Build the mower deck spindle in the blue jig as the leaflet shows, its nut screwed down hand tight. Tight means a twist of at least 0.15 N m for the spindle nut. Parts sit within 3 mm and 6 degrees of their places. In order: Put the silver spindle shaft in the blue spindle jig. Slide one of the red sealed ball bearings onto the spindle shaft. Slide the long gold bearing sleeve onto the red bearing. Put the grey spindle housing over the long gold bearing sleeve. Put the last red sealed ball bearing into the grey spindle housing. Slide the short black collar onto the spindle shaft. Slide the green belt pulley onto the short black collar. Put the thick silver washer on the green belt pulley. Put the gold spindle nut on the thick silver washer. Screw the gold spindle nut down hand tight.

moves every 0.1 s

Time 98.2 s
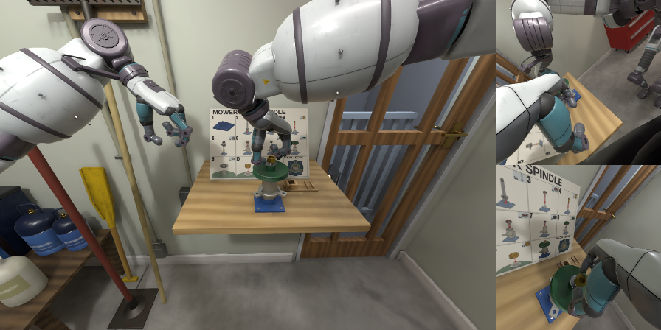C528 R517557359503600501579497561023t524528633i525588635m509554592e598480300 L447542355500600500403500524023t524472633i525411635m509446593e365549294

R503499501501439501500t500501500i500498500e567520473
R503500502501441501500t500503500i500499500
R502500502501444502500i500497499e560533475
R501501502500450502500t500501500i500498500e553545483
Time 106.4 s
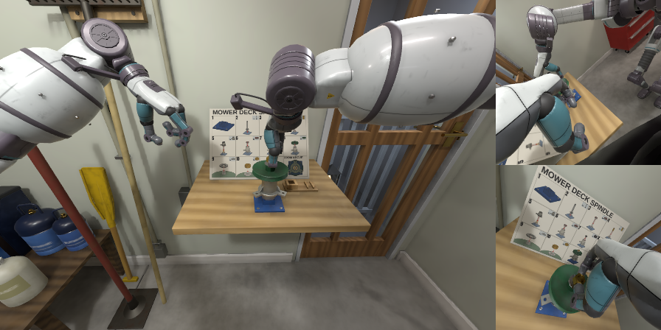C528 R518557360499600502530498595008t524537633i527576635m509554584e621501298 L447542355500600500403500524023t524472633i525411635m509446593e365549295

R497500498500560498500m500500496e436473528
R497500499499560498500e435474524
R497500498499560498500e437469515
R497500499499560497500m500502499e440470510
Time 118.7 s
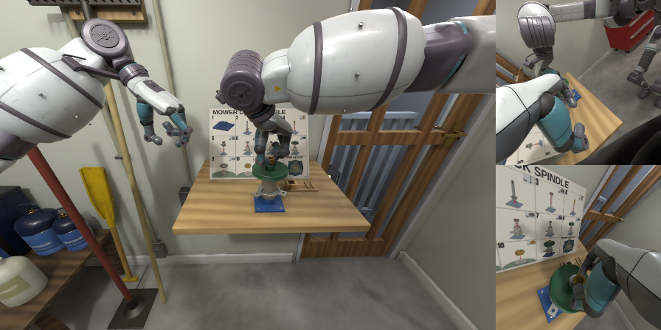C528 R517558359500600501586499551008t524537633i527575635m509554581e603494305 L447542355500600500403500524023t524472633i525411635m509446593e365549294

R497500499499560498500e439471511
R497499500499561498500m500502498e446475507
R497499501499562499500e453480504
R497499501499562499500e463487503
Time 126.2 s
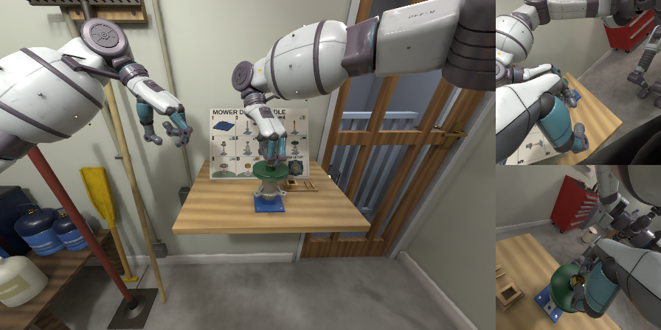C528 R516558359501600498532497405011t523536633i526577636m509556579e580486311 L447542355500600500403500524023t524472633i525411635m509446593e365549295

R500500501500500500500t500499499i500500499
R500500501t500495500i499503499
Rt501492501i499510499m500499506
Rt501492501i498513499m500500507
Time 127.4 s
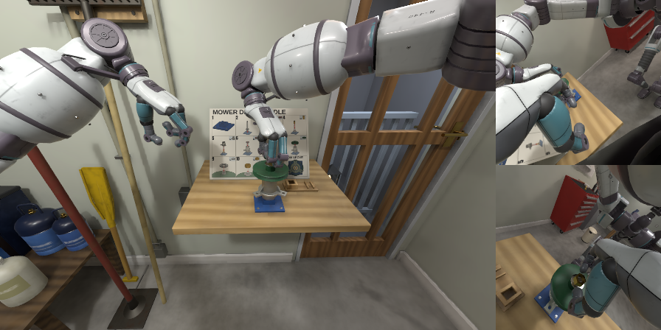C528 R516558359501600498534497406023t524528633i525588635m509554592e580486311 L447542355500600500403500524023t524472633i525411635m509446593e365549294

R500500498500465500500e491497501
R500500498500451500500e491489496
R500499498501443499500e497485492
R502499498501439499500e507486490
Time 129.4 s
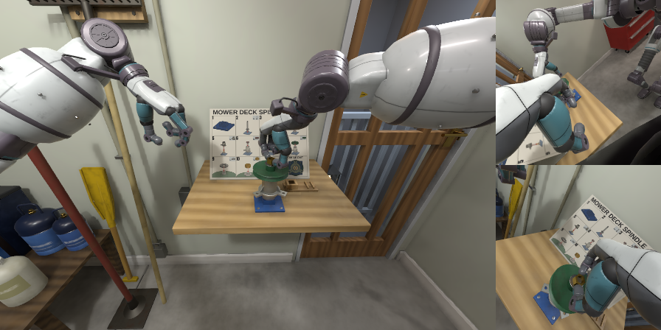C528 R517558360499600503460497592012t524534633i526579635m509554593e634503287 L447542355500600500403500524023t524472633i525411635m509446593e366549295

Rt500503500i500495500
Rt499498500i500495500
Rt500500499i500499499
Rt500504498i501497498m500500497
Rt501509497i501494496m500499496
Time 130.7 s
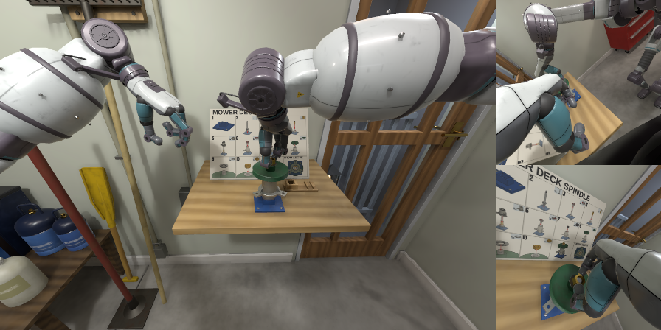C528 R518558359499600502557498582008t524537633i526576635m509554583e610497303 L447542355500600500403500524023t524472633i525411635m509446593e365549295

R496500498499560498500e436469516
R496500499499561498500e440471511
R497500499499561498500m500502499e446475507
R497500500499561499500e453480504
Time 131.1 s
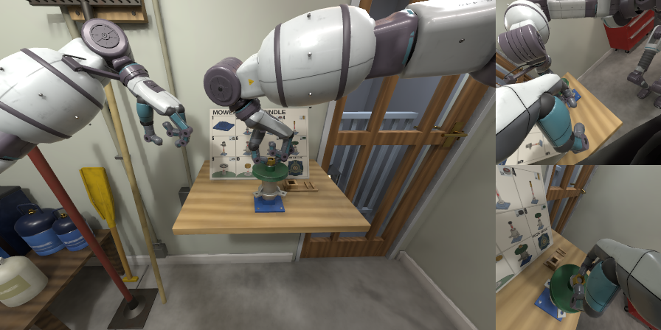C528 R517558359501600501600498501008t524537633i526576635m509554579e587486308 L447542355500600500403500524023t524472633i525411635m509446593e366549295

R497500501499562499500e463487503
R497499502499562500500
R498499503499560500500e491505505
R499500503499553501500
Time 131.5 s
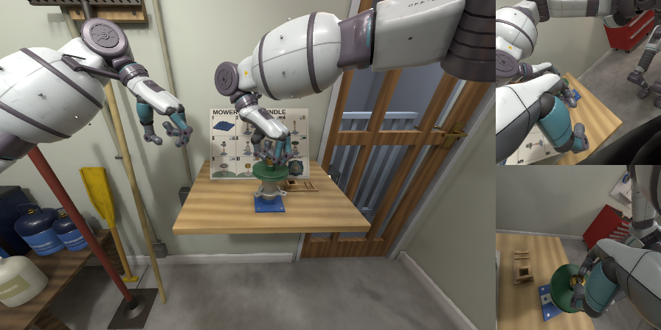C528 R516558359502600499566498424009t524537633i526576635m509556579e578484310 L447542355500600500403500524023t524472633i525411635m509446593e366549294

R499499502499542501500t501505498i501494497
R499499501499524501500t500501500i500499500
Rt500499500i500501500
hold
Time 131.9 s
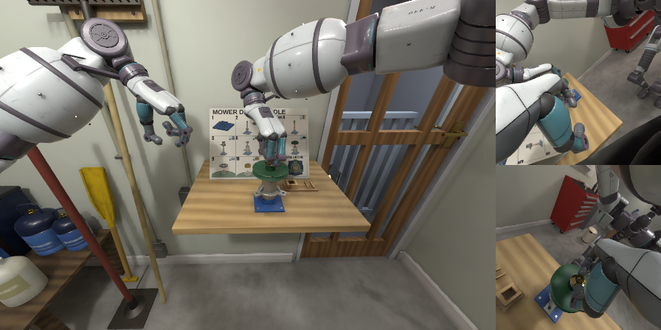C528 R516558359501600498532497405010t524536633i526577636m509556579e579485310 L447541355500600500403500524023t524472633i525411635m509446593e365549294

R500500500t500499500i500501500
Rt500499500
Rt500496500i499503500
Rt500493500i499509499m500499505
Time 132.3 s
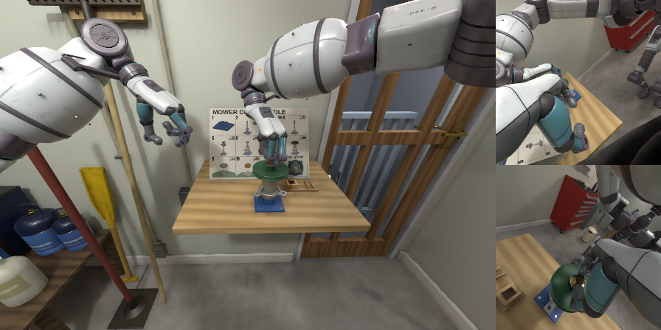C528 R516558359501600498532498405013t524534633i526579636m509556579e580485310 L447542355500600500403500524023t524472633i525411635m509446593e365549294

Rt500492501i498513498m500498509
Rt500496500i499508499m500498509
Ri500502500m500500507
Rm500501505
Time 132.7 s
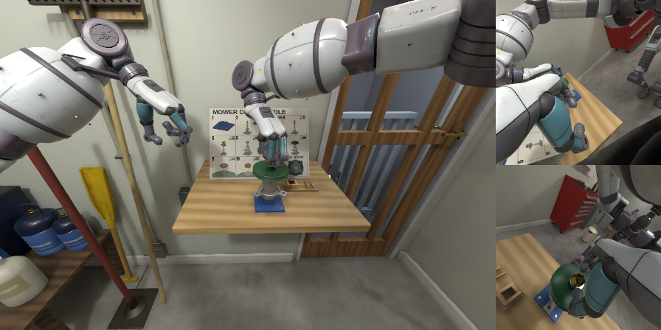C528 R516558359501600498532497405024t524527633i525590635m509553589e580485310 L447542355500600500403500524023t524472633i525411635m509446593e365549294

Rm500501504
hold
hold
R500500499500483500500e494496499
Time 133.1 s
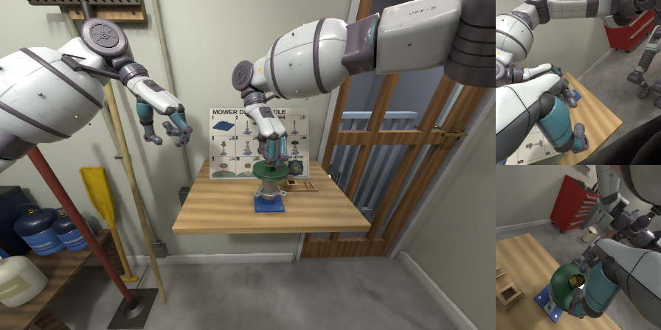C528 R516558359501600498532497405024t524528633i525588635m509554593e580485310 L447542355500600500403500524023t524472633i525411635m509446593e365549294

R501500499500465500500
R500500498500451499500e492493498
R500500498501444499500
R501499498501440499500e508489491
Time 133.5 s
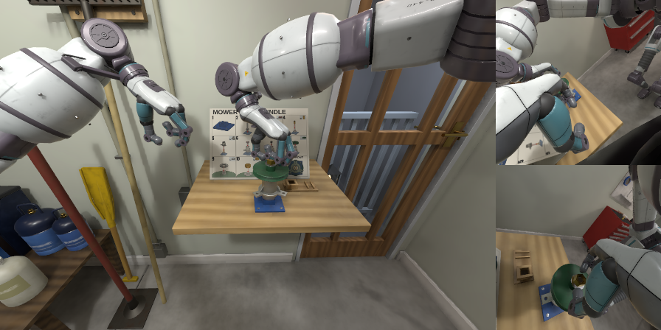C528 R516558359501600498581498441024t524528633i525588635m509554593e578483310 L447542355500600500403500524023t524472633i525411635m509446593e366549294

R502499498501439499500
R503499499501439499500e528490485
R503500500501439500500
R502499501501439500500e546497480
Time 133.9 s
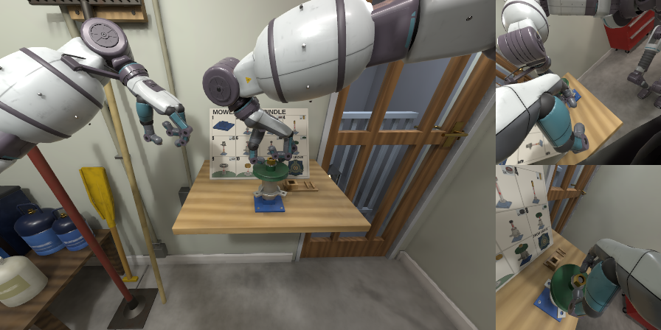C528 R517558359503600500599498512024t524528633i525588635m509554593e588480304 L447541355500600500403500524023t524472633i525411635m509446593e365549294

R502499501501439500500
R502499501501439500500e562510475
R503500502501439501500t500502500i500498500
R502499502501441502500t500503500i500499500e565527473
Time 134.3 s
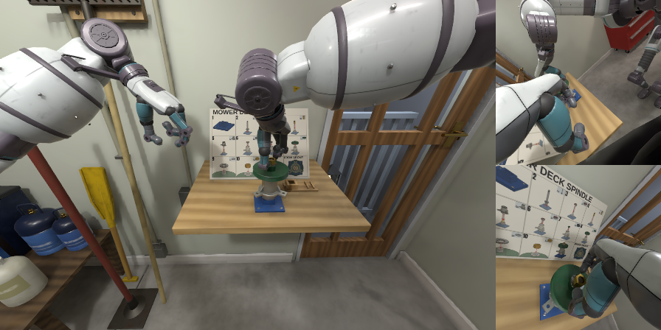C528 R517558360503600501547497588023t524528633i525588635m509554593e610484296 L447542355500600500403500524023t524472633i525411635m509446593e365549294

R502500502500445502500t501504499i501496499m500500499
R501499502501450502500t500501500i500498500m500500501e551544483
R500500502501455502500i500499500m500500501
R501500502501468502500t500503499i500496499m500500498
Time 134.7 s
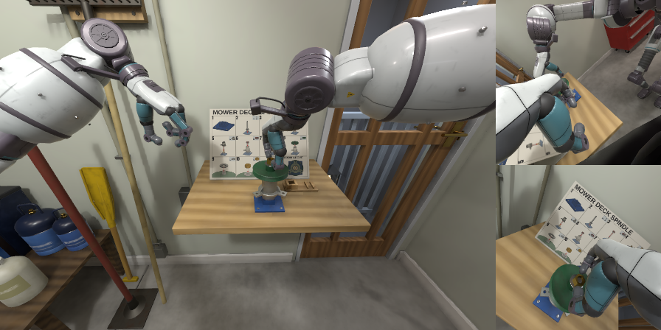C528 R517558360501600503477498597019t524530633i525585635m509554593e630499288 L447542355500600500403500524023t524472633i525411635m509446593e365549294

R500500501500484502500t500502500i500497500m500500499
Rt500504500i500496500m499500500
Rt500503501i500496501m500500501
Ri500496501m500500501
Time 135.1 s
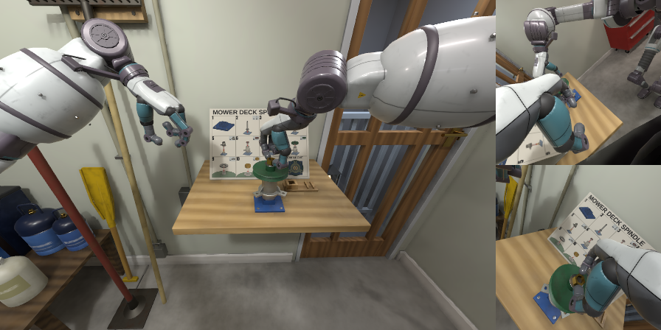C528 R517558360500600503464497593013t524534633i526581635m508554592e633502287 L447542355500600500403500524023t524472633i525411635m509446593e365549294

Rt500503500i500496500
Rt500499500i501495500
Rt500498500i501495500
Rt500502499i500497499
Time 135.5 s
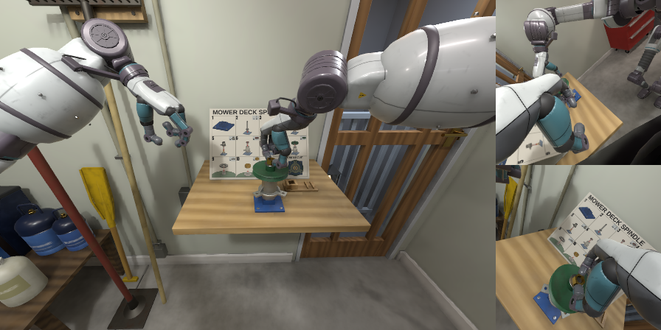C528 R517558360499600503464497593011t524535633i526577636m508554593e633503287 L447542355500600500403500524023t524472633i525411635m509446593e365549294

Rt501510496i501493496m500500496
Rt501516494i502489493
Rt502515494i503487493
R500500499500510500500t502516494i503486493m500500496e498509507
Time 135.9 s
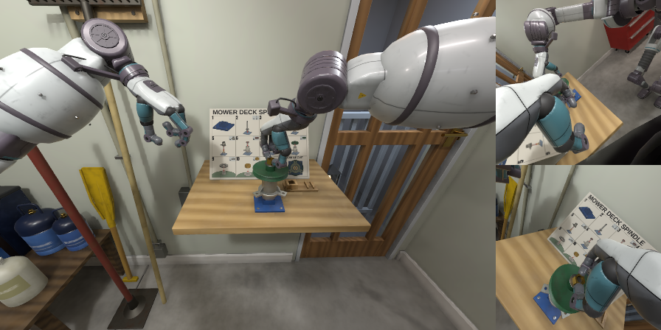C528 R517558360499600503464497593008t524537633i527576635m509554589e633503287 L447542355500600500403500524023t524472633i525411635m509446593e365549294

R500500499500525500500m500500496e489517519
R500500498500540500500i502485493m500500496e476517530
R499500498499549499500m500500496
R498500497499554499500
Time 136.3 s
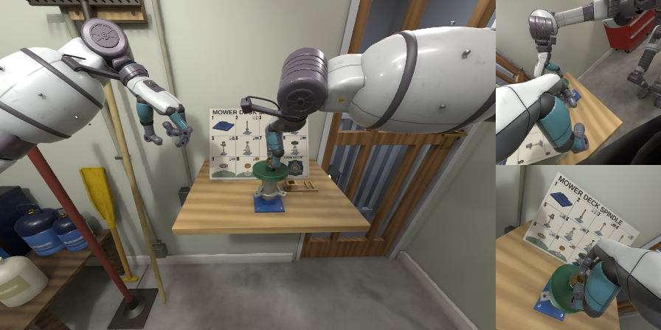C528 R518558360499600502512498599008t524537633i527576635m509554584e625507296 L447542355500600500403500524023t524472633i525411635m509446593e365549294

R497500497500557498500m500500496e443474530
R497500497500558498500e439473527
R497500498499558498500m500501497e437464519
R496500499499558498500e437456510
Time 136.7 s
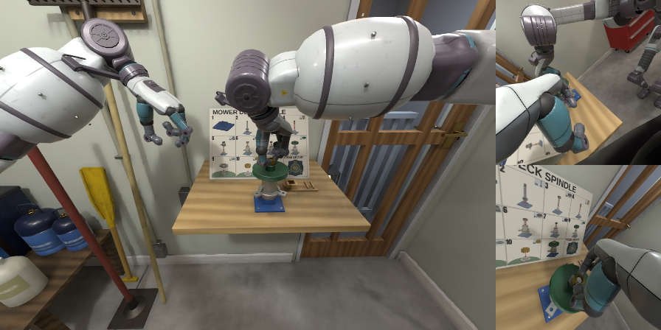C528 R518558359500600502573498568008t524537633i527576635m509555581e604496306 L447542355500600500403500524023t524472633i525411635m509446593e365549294

R496499499499558498500e441462506
R497499499499558499500e447474506
R497499501499558499500e456481504
R498499502499554499500e465487503
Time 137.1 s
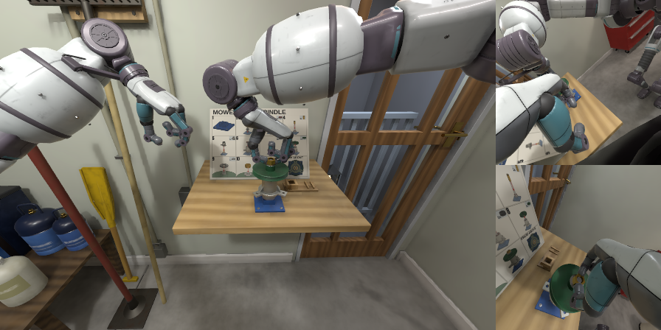C528 R517558359502600501599498483008t524537633i527576636m509555579e584484309 L447542355500600500403500524023t524472633i525411635m509446593e366549294

R498499501499548500500e476494503
R498499501499539500500
R499499501499530500500
R499499501499526501500
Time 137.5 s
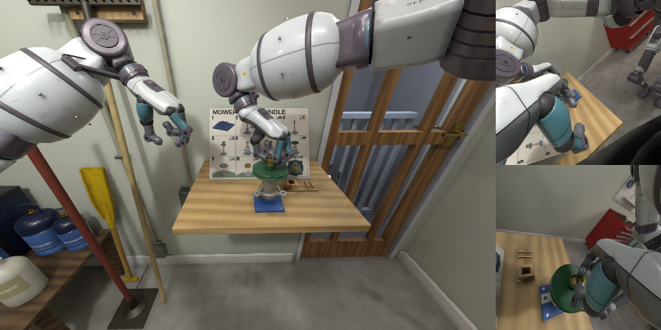C528 R516558359503600499577497436008t523537633i527576636m509555579e577484310 L447542355500600500403500524023t524472633i525411635m509446593e365549294

R499499501500527501500e500501501
R499499501500528501500
R499499501500526501500
R499499501500519501500
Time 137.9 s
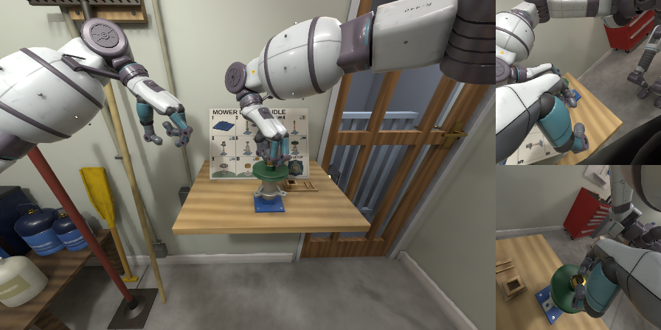C528 R516558359502600498545497411008t521538633i527576636m509555579e578485310 L447542355500600500403500524023t524472633i525411635m509446593e365549294

R499499501500510501500
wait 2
R500499501t505512495i502488493m500500499
Rt502504499i501496498m500500499
Rt500499500i500501500m500500501
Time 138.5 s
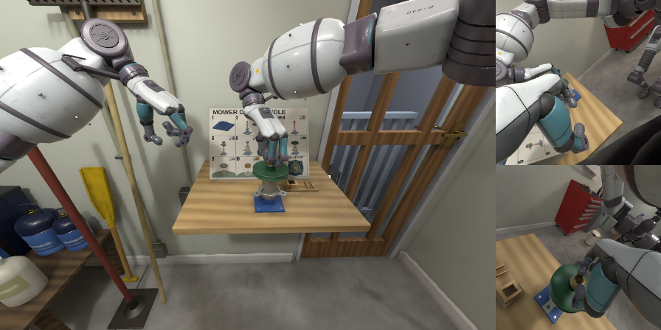C528 R516558359501600497538497407008t521538633i528577636m509556579e579485310 L447542355500600500403500524023t524472633i525411635m509446593e365549294

Rm500500501
Rt500499500
Rt500499500i500501500
Rt500496500i499503500
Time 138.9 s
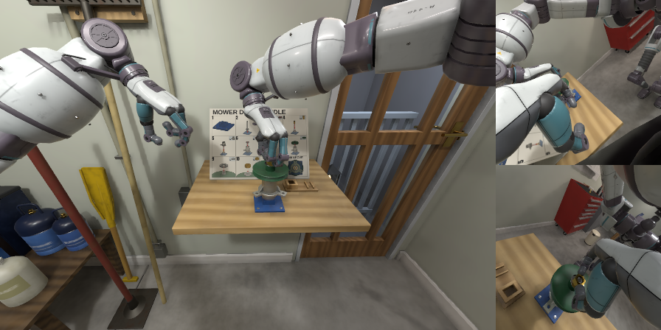C528 R516558359501600498537497407011t521536633i527579637m509555580e579485310 L447542355500600500403500524023t524472633i525411635m509446593e365549294

Rt501492500i499508499m500499504
Rt502491501i498511498m500500507
Rt502495500i498507499m500500507
Rt502499500m500500507
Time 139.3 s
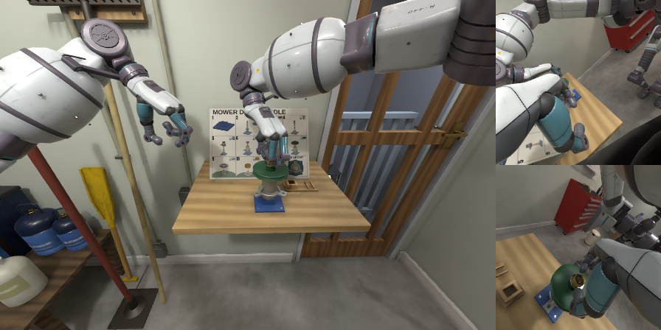C528 R516558359501600498537497407024t522527634i525589635m509555586e579485310 L447542355500600500403500524023t524472633i525411635m509446593e365549294

Rm500499506
R500499500m500499505
R500494500m500500503
R501488500
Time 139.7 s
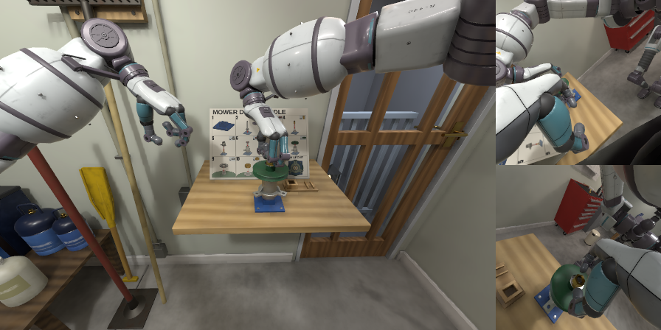C528 R516557359501600498537497407023t524528634i525589635m509554592e579485310 L447542355500600500403500524023t524472633i525411635m509446593e365549294

R507478499500504500500
R515471497500508500500e512486488
R525472496500513500500e524490486
R531478494500517500500e536502489
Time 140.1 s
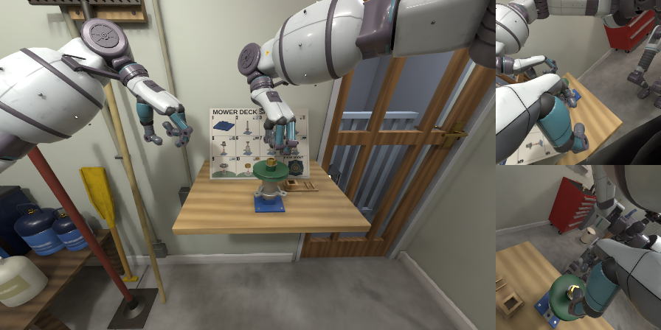C528 R521547358501600498527498404023t524528634i525589635m509554593e584480306 L447542355500600500403500524023t524472633i525411635m509446593e366549294

R535484495500519500500e541507489
R536487495499519501500e542509488
R535488495499519501500e541511488
R532489494499518500500e537509486
